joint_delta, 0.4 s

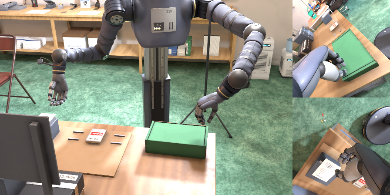R joints -37 12 60 121 47 -82 160, 220 -569 130, 83 -29 -47, -45 15 -88, 24, tips 15 28 124, 21 66 126, 4 67 125, -12 67 121, -28 69 110. L joints 77 25 -97 62 124 -66 -87, 562 88 153, 0 0 -100, 36 93 0, 6, tips 15 -36 124, 21 -57 126, 4 -58 126, -12 -58 122, -28 -60 109. Torso joints 858. Camera 1660 -313 836, -88 13 -45, 15 99 -2

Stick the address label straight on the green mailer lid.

R554509448425451543490501t500500500i500500500m500501500r500500500l500501500 Li500500500m500500500r500499500l500500500
